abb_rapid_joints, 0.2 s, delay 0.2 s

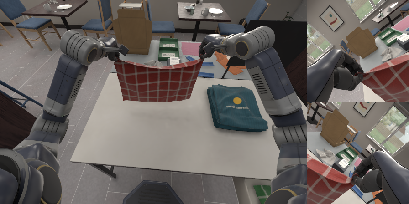R joints 38 69 -52 91 45 -69 19, 642 -167 1192, 36 11 -93, 89 26 38, 0, tips 14 44 122, 20 55 125, 5 53 125, -13 50 122, -28 52 109. L joints 37 59 -45 106 24 -88 29, 590 215 1191, 37 1 -93, -93 -3 -37, 0, tips 15 -44 122, 22 -55 125, 4 -54 124, -13 -50 122, -28 -52 109. Torso joints 663. Base. Head 5 52. Camera 109 7 1517, 61 5 -79, 9 -100 0
T_ROB_R: MoveAbsJ [38.2,68.7,-52.4,91.0,45.1,-68.8,18.6], vmax, fine, tool0;
T_ROB_R: g_MoveTo 0.0;
T_ROB_R: Set_thumb [14.2,43.9,122.0];
T_ROB_R: Set_index [20.2,54.8,124.6];
T_ROB_R: Set_middle [4.6,53.4,124.6];
T_ROB_R: Set_ring [-12.8,50.3,121.9];
T_ROB_R: Set_little [-28.0,52.5,109.5];
T_ROB_L: MoveAbsJ [37.3,59.0,-44.8,106.2,24.1,-87.6,29.2], vmax, fine, tool0;
T_ROB_L: g_MoveTo 0.0;
T_ROB_L: Set_thumb [14.9,-43.6,122.3];
T_ROB_L: Set_index [21.7,-54.9,125.4];
T_ROB_L: Set_middle [4.3,-53.5,124.1];
T_ROB_L: Set_ring [-12.8,-50.2,121.8];
T_ROB_L: Set_little [-27.5,-52.2,109.1];
Set_torso [663.2];
Set_base [0.0,0.0,0.0];
Set_head [5.0,51.9];

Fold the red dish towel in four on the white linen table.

T_ROB_R: MoveAbsJ [38.9,69.1,-52.8,91.9,45.6,-69.4,19.1], vmax, fine, tool0;
T_ROB_R: Set_thumb [17.1,58.0,115.9];
T_ROB_R: Set_index [20.6,45.2,120.8];
T_ROB_R: Set_middle [4.8,49.6,122.8];
T_ROB_R: Set_little [-27.9,52.5,109.5];
T_ROB_L: MoveAbsJ [37.5,59.1,-44.7,107.1,24.5,-88.7,29.4], vmax, fine, tool0;
T_ROB_L: Set_thumb [17.2,-59.1,115.5];
T_ROB_L: Set_index [20.3,-44.2,121.1];
T_ROB_L: Set_middle [4.0,-51.6,122.8];
T_ROB_L: Set_ring [-12.8,-50.7,121.7];
T_ROB_L: Set_little [-27.1,-53.0,109.1];
Set_torso [661.8];
Set_base [0.0,-0.1,0.0];
